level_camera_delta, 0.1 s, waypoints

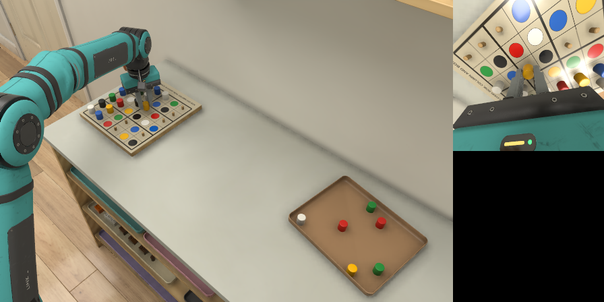R -265 836 998, 0 100 1, -89 0 -47, 21. Camera 886, 0 73 69, 100 0 0

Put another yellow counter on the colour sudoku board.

R500508499499500500491
